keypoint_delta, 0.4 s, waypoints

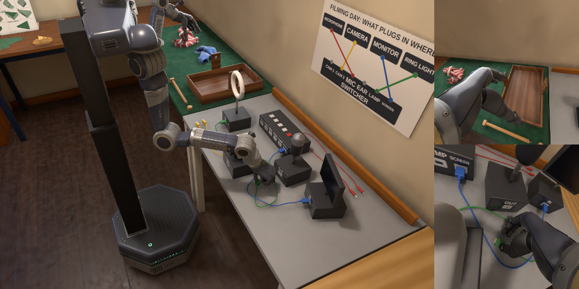R 173 987 877, -15 98 13, 98 17 -14, 21, tips 14 29 125, 24 65 126, 7 65 125, -10 40 66, -21 39 59. L -137 650 1602, 36 91 -21, -51 0 -86, 96, tips 15 12 123, 21 -106 124, 4 -106 125, -13 -107 122, -28 -104 102. Base. Camera 1011, -1 67 75, 100 1 0

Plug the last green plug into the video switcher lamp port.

R468505503536509502546496498t500500500i500501500m500501500r500500500l500500500 L500500500 B500500500
